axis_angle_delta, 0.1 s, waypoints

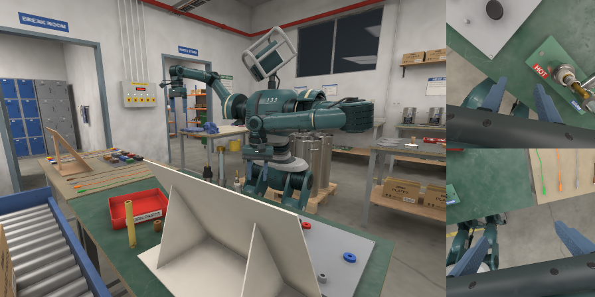R 285 -437 363, 0 0 -100, 0 -100 0, 110. L 332 135 116, -1 -1 -100, 50 -86 0, 46. Base. Camera 984 591 395, -70 -68 -20, -70 72 -2

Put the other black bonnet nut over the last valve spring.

right position: 0.0 0.0 0.0; rotation: -0.94 0.34 -0.02 0.1
left position: 1.9 5.1 -1.2; rotation: 0.04 -0.07 1.00 7.1
base: 0.0 0.0 0.0
